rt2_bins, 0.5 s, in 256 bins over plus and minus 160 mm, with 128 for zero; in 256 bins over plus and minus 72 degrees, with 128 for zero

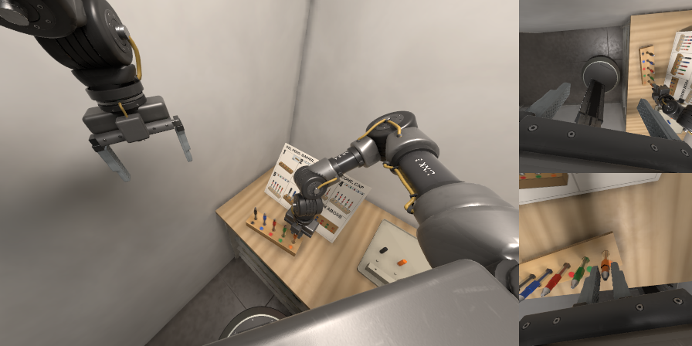R 388 -238 123, 1 0 -100, -80 -60 -1, 19. L 431 119 543, -8 -2 -100, 25 -97 0, 110. Base. Camera 128 -19 786, 67 -17 -72, -24 -97 0

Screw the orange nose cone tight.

0 128 128 128 128 128 128 231 128 128 128 128 128 128 0 128 128 128
